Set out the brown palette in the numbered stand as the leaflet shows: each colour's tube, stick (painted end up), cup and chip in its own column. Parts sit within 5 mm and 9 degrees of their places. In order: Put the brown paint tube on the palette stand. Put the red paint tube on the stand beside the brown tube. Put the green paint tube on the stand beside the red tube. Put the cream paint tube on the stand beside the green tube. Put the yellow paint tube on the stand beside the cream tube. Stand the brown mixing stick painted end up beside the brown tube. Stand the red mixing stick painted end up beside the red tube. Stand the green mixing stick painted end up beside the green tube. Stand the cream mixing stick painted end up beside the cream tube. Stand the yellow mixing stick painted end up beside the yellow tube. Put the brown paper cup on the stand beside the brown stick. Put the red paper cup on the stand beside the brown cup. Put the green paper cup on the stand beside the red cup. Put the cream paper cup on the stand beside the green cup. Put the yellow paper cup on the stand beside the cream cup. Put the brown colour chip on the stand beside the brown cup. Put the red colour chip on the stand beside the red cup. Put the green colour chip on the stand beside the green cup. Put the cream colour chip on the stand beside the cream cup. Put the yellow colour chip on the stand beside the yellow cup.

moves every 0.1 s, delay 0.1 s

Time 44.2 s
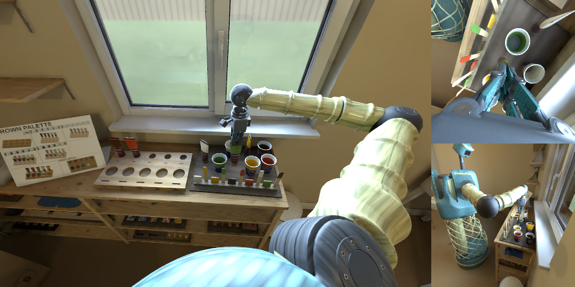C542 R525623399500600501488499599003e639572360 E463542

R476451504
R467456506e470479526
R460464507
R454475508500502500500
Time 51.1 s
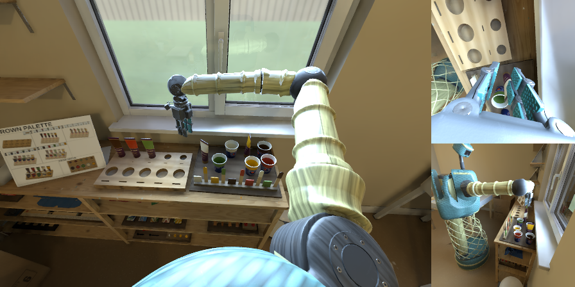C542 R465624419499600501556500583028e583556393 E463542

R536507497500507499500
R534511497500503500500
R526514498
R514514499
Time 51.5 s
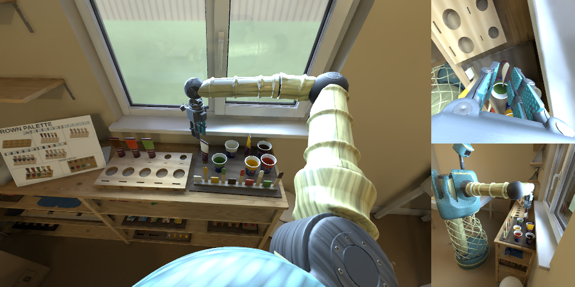C542 R480627418500600501565500576028e599559388 E463542

R504511499
R500507499500500499500
R500503499
hold
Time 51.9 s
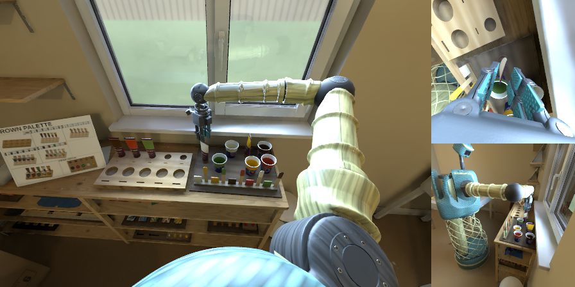C542 R486633418500600500566500575028e602561387 E463542

hold
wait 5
R499499500
hold
hold
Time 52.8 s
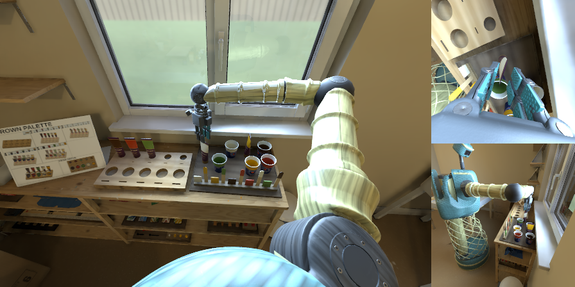C542 R486633418500600500566500575028e602561387 E463542

R499500499
hold
R500501499500500500488
R500505499
R500511499e499506501
R500516499e500508501
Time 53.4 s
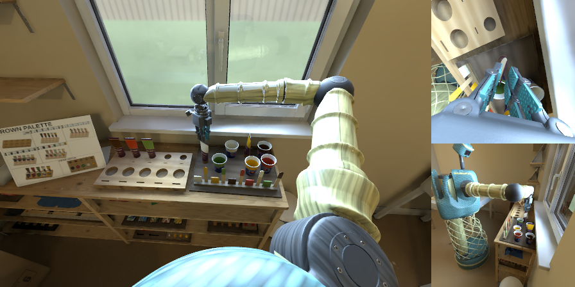C542 R486634418500600500566500575016e601561387 E463542

R500517499
R500513499
R500508499
hold
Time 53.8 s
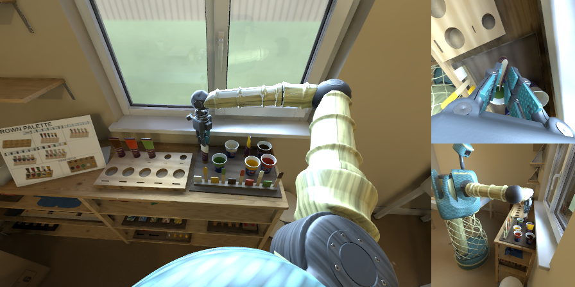C542 R486641417500600500566500575016e601564387 E463542

hold
R500499500500500500484
hold
R499500499
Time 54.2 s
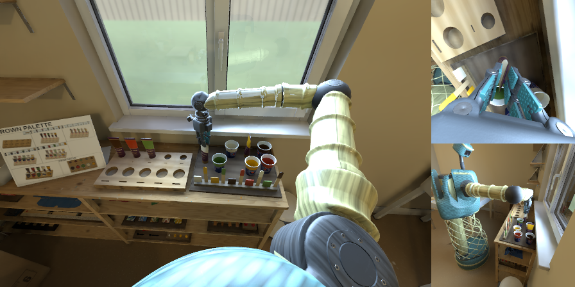C542 R486641418500600500566500575013e601564387 E463542

R499500499
hold
hold
R499492500
R496484500
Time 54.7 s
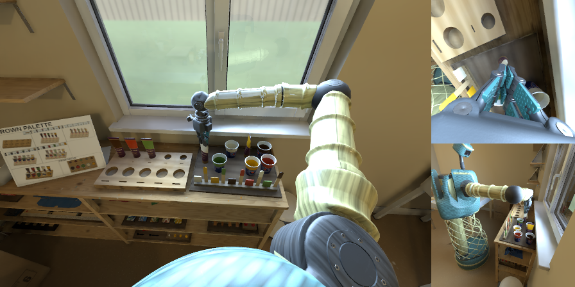C542 R486641417500600500566500575003e601564387 E463542

R485476500
R475474500500499500500
R471479501500495500500
R472486502500491500500
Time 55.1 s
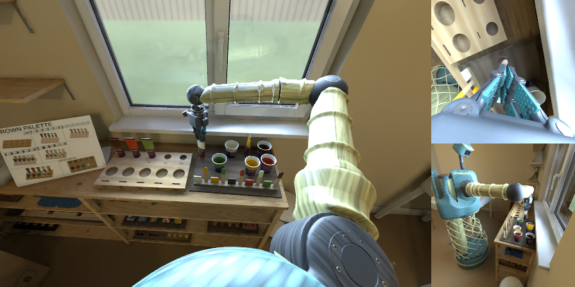C542 R480633418500600500565500576003e596560389 E463542

R471490501500487500500
R468490502500483500500e471497510
R462490502500482500500
R457491502500482501500
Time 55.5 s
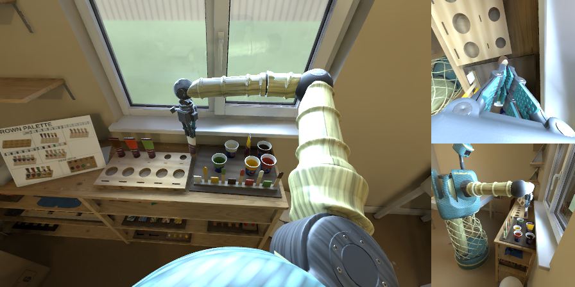C542 R469628418500600500553500585003e584557393 E463542

R456491502501482501500
R458493502501482500500
R463495502501482500500
R467498502500483501500
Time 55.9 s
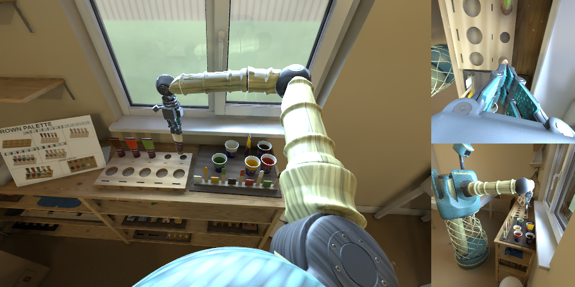C542 R449625420500600500525500597003e567555397 E463542

R470501501500488501500
R471504501501493500500
R475509501501496500500
R482514501e484509502
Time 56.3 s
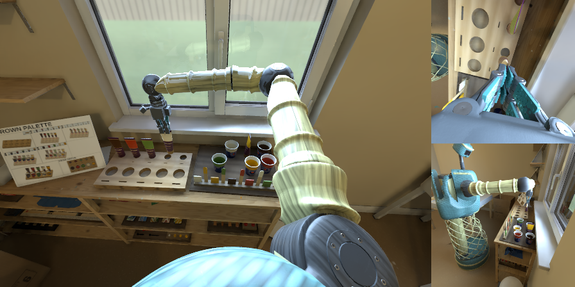C542 R437625420500600499507501600003e553554399 E463542

R491514500e492511502
R498511500e498507501
R500506500
R500504499
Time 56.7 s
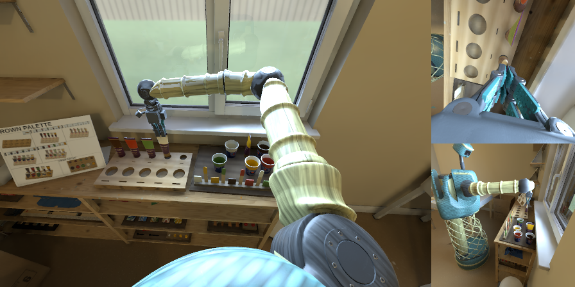C542 R430631421500600500504500600003e548557400 E463542

hold
hold
hold
hold
hold
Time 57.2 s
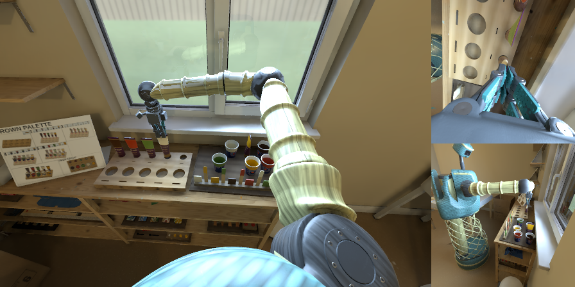C542 R431632421500600500504500600003e548558400 E463542

R501506499
R501513500
R501517500
R500516500
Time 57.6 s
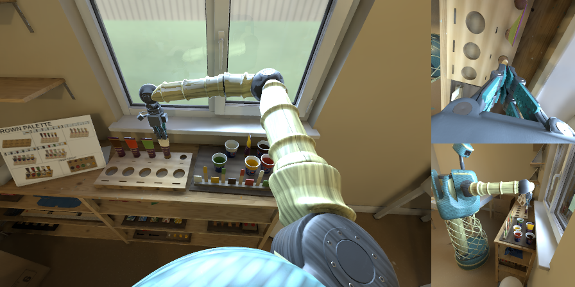C542 R431636421500600500505500600003e549559400 E463542

R500512499
R500507499
hold
hold
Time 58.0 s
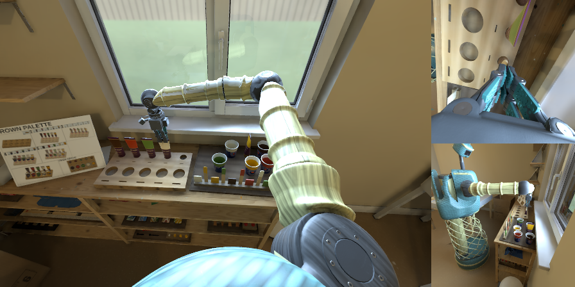C542 R431641421500600500505500600003e548561400 E463542

hold
R499500499
R499501499500500500514
hold
hold
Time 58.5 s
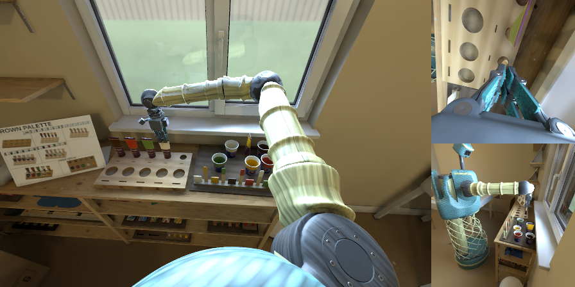C542 R431641421500600500505500600013e548561400 E463542

R500499500
R500494500
R500486499
R504479499
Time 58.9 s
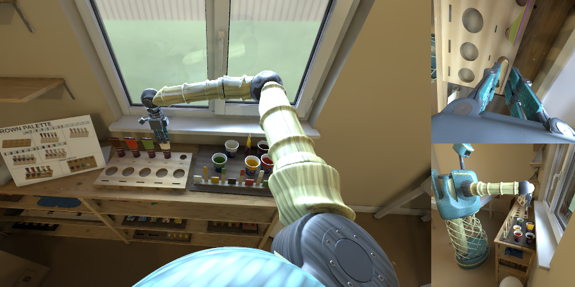C542 R431639421500600500505500600020e548561400 E463542

R511475500
R523477501
R538482502
R543487503500499500500e542500495
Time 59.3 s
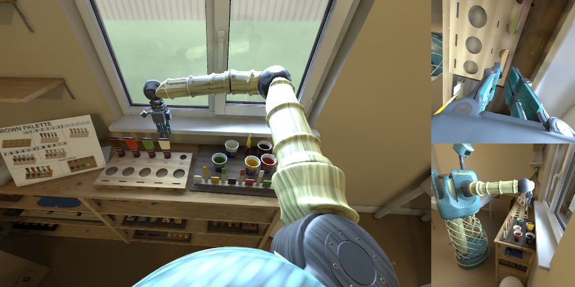C542 R438630421500600500504500600020e554557399 E463542

R538492502500497500500
R530496502499493499508
R524497501499487499500
R523497501500482499500
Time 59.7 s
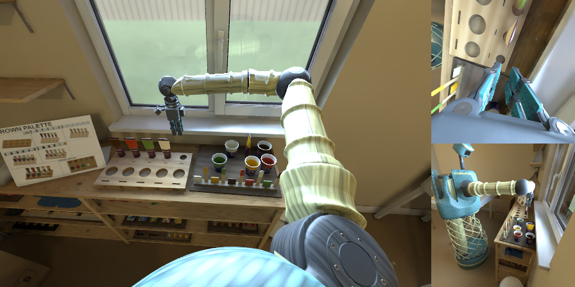C542 R454627422499600500497500600026e570557397 E463542

R524497501500480500500
R526497502500481500500
R528498502500481499500
R530498501500481499500
